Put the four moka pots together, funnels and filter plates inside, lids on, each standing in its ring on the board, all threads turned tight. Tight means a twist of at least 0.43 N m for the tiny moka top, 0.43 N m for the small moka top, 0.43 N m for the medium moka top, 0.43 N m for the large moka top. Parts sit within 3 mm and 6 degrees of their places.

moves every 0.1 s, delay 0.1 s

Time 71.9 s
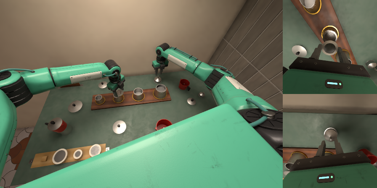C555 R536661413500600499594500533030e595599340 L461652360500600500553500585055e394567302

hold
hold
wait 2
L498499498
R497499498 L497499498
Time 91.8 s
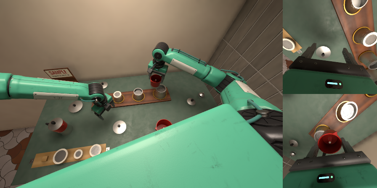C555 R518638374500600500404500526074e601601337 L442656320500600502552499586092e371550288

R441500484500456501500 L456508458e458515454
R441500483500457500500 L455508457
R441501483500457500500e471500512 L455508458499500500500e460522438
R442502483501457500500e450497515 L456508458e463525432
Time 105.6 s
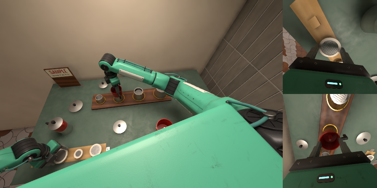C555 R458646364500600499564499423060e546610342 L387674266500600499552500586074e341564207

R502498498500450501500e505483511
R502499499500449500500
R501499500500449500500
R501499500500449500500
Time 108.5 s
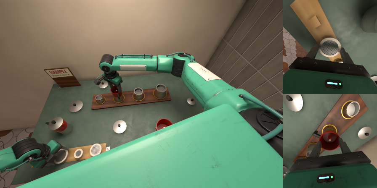C555 R457647365500600501424500565060e549588355 L387674267500600500552500586074e341565208

R502519499500546500500
R502521499500546500500
R502523499499547500500
R502523499499547500500
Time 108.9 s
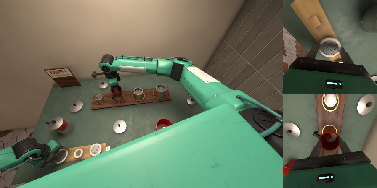C554 R457647365500600500484500599060e548594354 L387675267500600500552500586074e340565209

R502524499500546500500
R502524499500546500500
R502524499499546499500
R502524498499547499500
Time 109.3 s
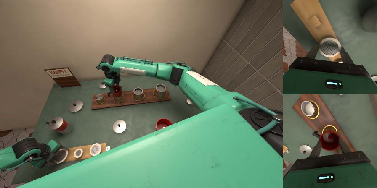C554 R457647366499600501550500587060e548599351 L386674268500600500552500586074e340565210

R502524498499547500500
R502524498498546500500
R502523498498546500500
R502524498498546500500
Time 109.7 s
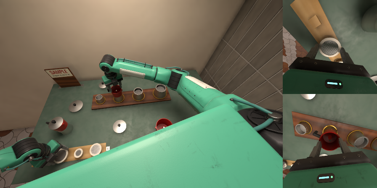C554 R457647366500600502594500534060e546606347 L386674268500600500552500586074e340565209

R501524498498539500500
R501524498498527501500
R501524498498519501500
R501524498498516501500
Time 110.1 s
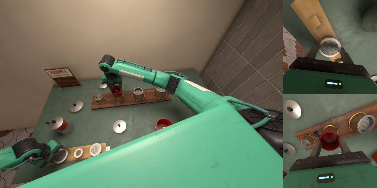C554 R457648366501600502600500491060e545610345 L386674268500600500552500586074e340565210

R501524499498516501500
R501524499498516501500
R501524499498516501500
R501524499499516501500
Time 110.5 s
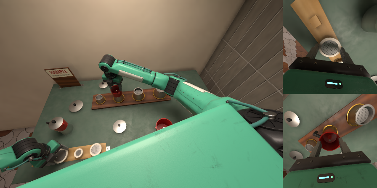C554 R457648366501600501595500469060e544612343 L386674268500600500552500586074e340565210

R501525499499516501500
R501524499499516502500
R501524499499516502500
R501525499499517501500
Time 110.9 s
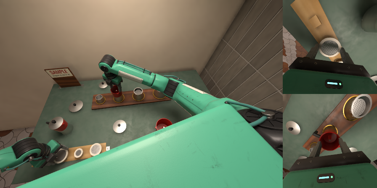C554 R457648366501600501586500449060e543614341 L386674268500600500552500586074e340565210

R501524499499515502500
R500501502500497500500
hold
hold
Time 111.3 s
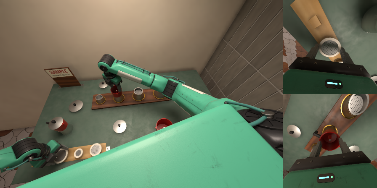C555 R457647365502600501585499448060e543614340 L387674267500600499552500586074e341564208

R504501497500501501500
hold
hold
R502503499500505500500e501498501 L501496500
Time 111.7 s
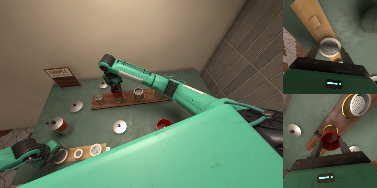C555 R458647365501600501585500447060e544614339 L387674266500600500552500586074e341564207

R502505499500509500500e502497502 L501491500
R503506500500516500500e502498502 L500481501
R503506500500522500500e501503498 L499472502
R503506500501525500500e501505497 L496463504
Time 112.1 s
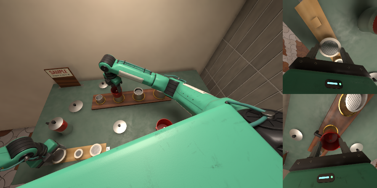C555 R458647365501600501572500430060e544614341 L386666267500600500552500586074e341562203

R503506499501525500500e503500501 L494457507
R503504500500517501500e503497502 L493453508
R502501500 L493452509
R502499499 L494456508
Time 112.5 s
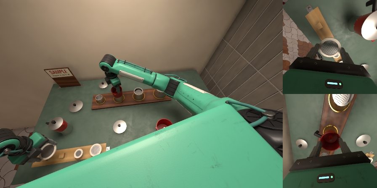C555 R458647365501600501553500416060e545613341 L383646271500600500552500586074e343557195

R501496499501501500500 L495463506
R501491499e499494505 L497474503
R501486499e500489508 L499484501501500500500
R501484499e501485510 L500492501
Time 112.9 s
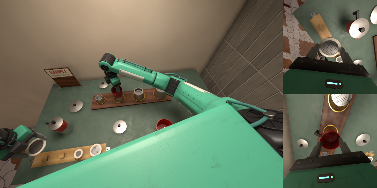C555 R459644364501600502553501415060e546610343 L381634272500600500552500586074e344556191

R500484499499500501500e501481512
R499488499e501484510
R499491499499500501500e499489507
Re499494503
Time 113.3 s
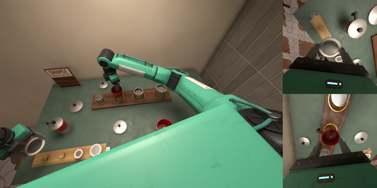C555 R458639364500600500553500415060e547604347 L381634273500600500552499586074e344556190

R501498499
hold
hold
B500500499
B499501492
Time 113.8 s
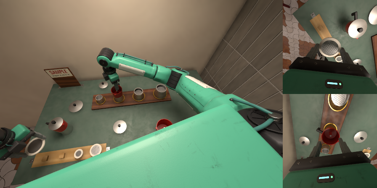C555 R458639364500600500553500415060e547604347 L381634273500600501552499586074e344556191

B497504478
B495507463
B493509450
B492511441
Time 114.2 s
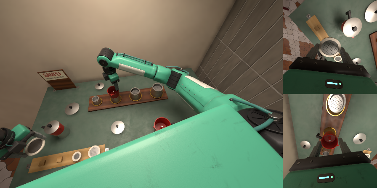C555 R458639364500600500553500415060e549604345 L381634273500600501552499586074e343556193

B492513434
B492513432
B491512433
B492511438
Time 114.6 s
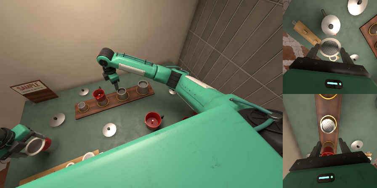C555 R458639364500600500553500415060e550604345 L381634273500600500552499586074e343556194

B493510446
B495508458
B496505473
B498502488
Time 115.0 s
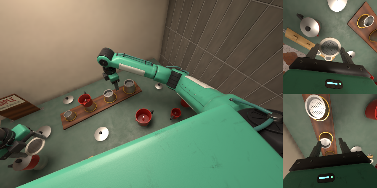C555 R457639364500600500553500415060e547604347 L381634273500600500552500586074e343556192

hold
hold
hold
R508501504500498500500 L506499505
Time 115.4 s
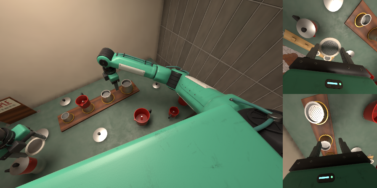C555 R458639364500600500553500415060e547604347 L381634273500600500552499586074e344556191

R516503509500494500500 L513500512
R527506517500490500500 L522501523
R538509524500486500500 L530501533
R546512529500484500500 L536501540
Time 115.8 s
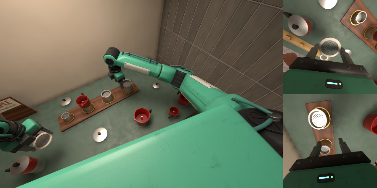C555 R469641372500600500565500424060e557603348 L390635283500600500552500586074e341556208

R549513531500482500470e541492502 L539502544e501499573
R551513532500481500500e540490501 L540502544e507499574
R551512532500481500500e537491499 L540502544e512502570
R550513531500481500500e533492497 L540502543e517504567
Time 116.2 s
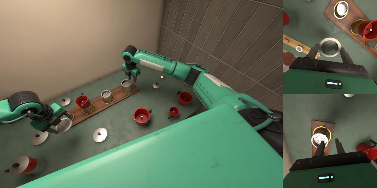C555 R490648386500600500584500445030e575599348 L406636302500600500552500586074e343556239

R550513532500481500500e530491497 L539502543e521504563
R550513532500482500500 L539502544e525506559
R550513532500482500500 L540502544e529505557
R550514532500481500500 L540503544
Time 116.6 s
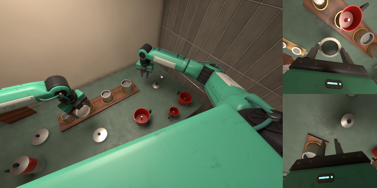C555 R512654400500600500596500471030e588596346 L423638322500600500552500586074e354558266

R550514532501481500500 L539503544
R549513531501481500500 L538503543
R546514529500482500500 L538505543
R542513527500484500500 L538506543500500499500
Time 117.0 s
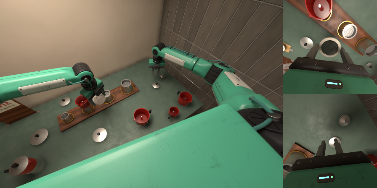C555 R534660414500600499600500499030e594593344 L440639342499600500552500586074e370561286

R536512524501486500500e498495502 L537507543e544508536
R526510517501489500500 L537507543
R517507510501493499500 L537507543
R508503503 L535508542
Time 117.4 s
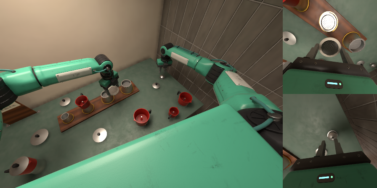C555 R547666423500600500599500516030e594593344 L457644362500600499552501586074e391565301

R502500500 L534507541
R499499499500500500500 L531506536
L526505531
R499498498 L518503524
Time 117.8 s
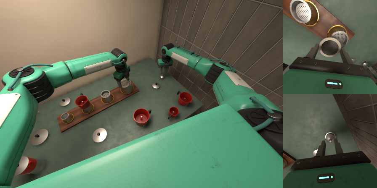C555 R547666423500600500599500517030e593593344 L472647379500600499552501586074e413570310

L511502515
L504501507
hold
L498499499
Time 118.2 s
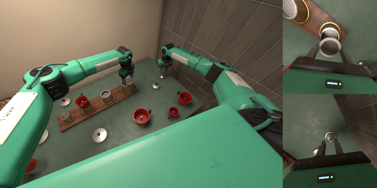C555 R547666423500600500599500517030e593593344 L475648383500600500552500586074e420571311

hold
hold
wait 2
R499498498 L499498498
R498497497 L498498497
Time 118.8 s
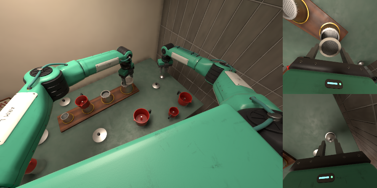C555 R547666423500600500599500517030e593593344 L475648384500600500552500586074e420571311

hold
hold
hold
hold
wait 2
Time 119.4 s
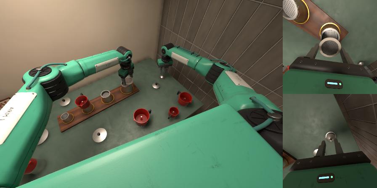C555 R547666423500600500599500517030e594593344 L475648383500600500552500586074e419571311

R501503497 L495503500
R502508497 L492507501
R502512497 L489511503
R501513498 L488514504
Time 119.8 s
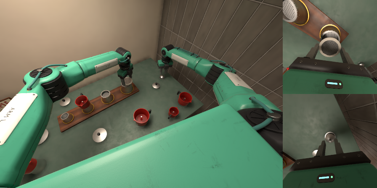C555 R548670422500600500599500517030e593594343 L472651385500600500552500586074e419573311

R500511498 L491514502
R500507498 L496510499
L498506498
R500499498 L500504498
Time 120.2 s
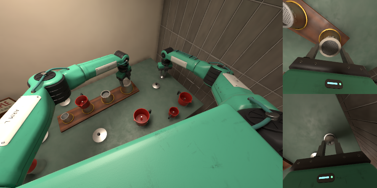C555 R548674422500600500599500517030e593596343 L470656385500600500552500586074e420576310

hold
hold
hold
R499499499500500500470 L499501498500500500514
hold
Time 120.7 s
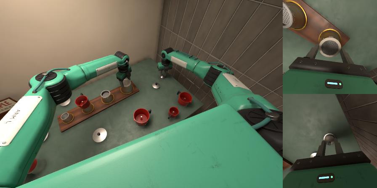C555 R548674422500600500599500517028e592596343 L470657386500600500552500585074e420576310

hold
L500499499
R500497498 L500497499
R500492498 L500494499
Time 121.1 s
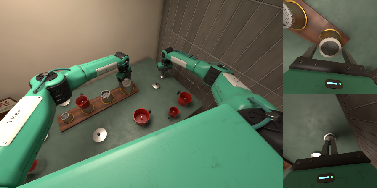C555 R548673422500600500599500517008e593596343 L470657386500600500552500585088e420576310

R500483499 L499489498
R499474498 L499485497501500499500
R495468494500500502500 L497480494502500496500
R488465489498500505500 L495476490503500491500
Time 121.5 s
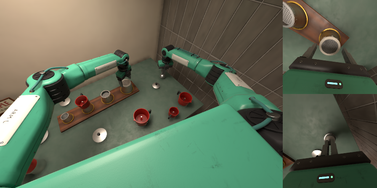C555 R547665421499600500599501517007e596592343 L470652385501600501552499585088e415573310

R478466480496499510500e509492500 L492475484506500485500
R466468470494499516500 L489473478508500479500
R458470463492500520500 L487471474509500474460
R454471459491500522500 L486470472510500472460
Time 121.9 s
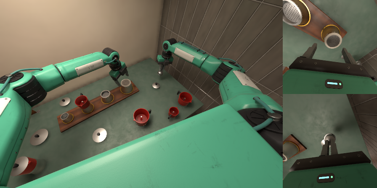C555 R536651412481598493597520517007e603591340 L466641378526596511549477584088e389573299

R453471458490500523500 L486470471511500471460
R453470458490500523500e504511492 L486468471511500471460
R453470458490500523500e503512492 L485468471511500471460
R452469458491500524500e500515492 L484468471511500471460
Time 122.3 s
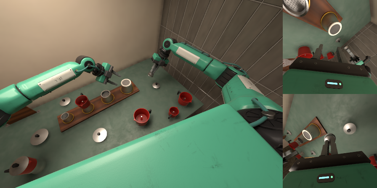C555 R515638394450584481584553511007e607595336 L461628366563573525532446578035e366584276

R452469458491499524500e497519491 L484468470511501471475
R453469458490499524500e494521491 L483467470511501471500
R454468459490500524500 L482467471511500471500
R454468459491500524500 L482468472510500473500
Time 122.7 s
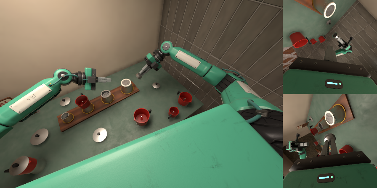C555 R495625377424558470560580502007e606604332 L454613353587536534504426567000e359599252

R455468459491500524500 L484473475509500477500
R456468461490500523500 L488480481507500482500
R459469464491500522500 L493488489505500488500
R463472467492500520500 L498494495502500494500
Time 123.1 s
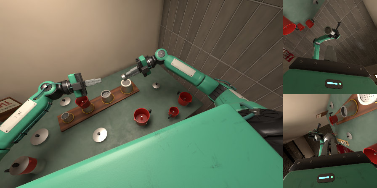C555 R475611360410525465530595490007e598617327 L448603344593504537480421558000e360610239

R471478473493500516500 L500498498
R481484481496500512500e483517492
R489490488498500507500
R496495494499500503500
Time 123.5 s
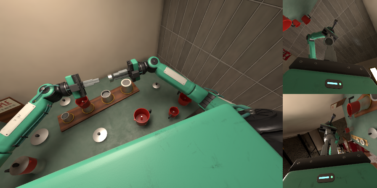C555 R463602350407502463509598482007e591624323 L447602344593500537478421557000e361611238

R499498497
hold
hold
hold
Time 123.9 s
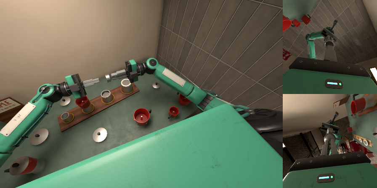C555 R462602349407500463507598482007e590625323 L447602344593500537478421557000e361611238

hold
R501500499 L501499499
R502500500 L502499499
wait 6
L505499500501500499500
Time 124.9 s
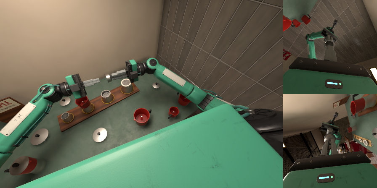C555 R463602349407500463507598482007e590625323 L448602344593500537478421557000e361611238

L510499501
L515498501500501499500
L517498502500501499500
L516498502
